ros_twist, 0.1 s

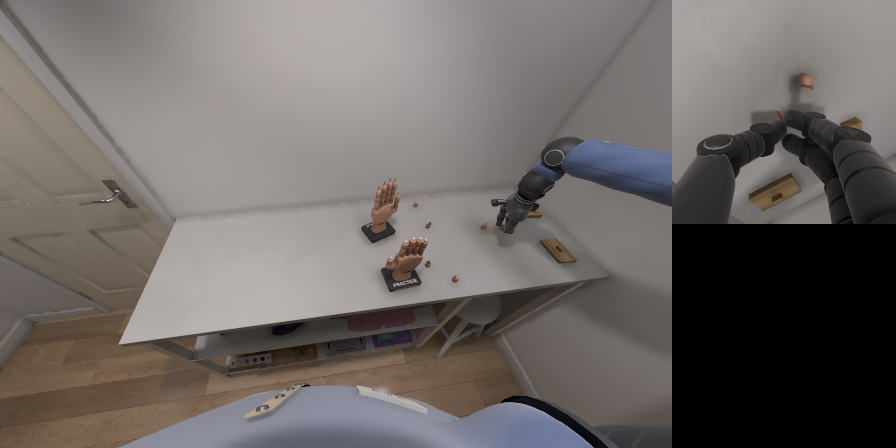R 751 -650 935, 19 -23 -95, 92 -31 26, 0, tips 0 -8 177, 15 8 178, -15 9 178. Base. Camera 135 -7 1608, 67 3 -75, 4 -100 -1

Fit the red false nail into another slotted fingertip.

twist: {linear: {x: -0.198, y: 0.222, z: -0.007}, angular: {x: 0.01, y: 0.00, z: 0.57}}
gripper: {position: 0.000}
thumb: {thumb_x: 0.000, thumb_y: 0.000, thumb_z: 0.000}
index: {index_x: 0.000, index_y: 0.000, index_z: 0.000}
middle: {middle_x: 0.000, middle_y: 0.000, middle_z: 0.000}
cmd_vel: {linear: {x: 0.000, y: 0.000}, angular: {z: 0.00}}
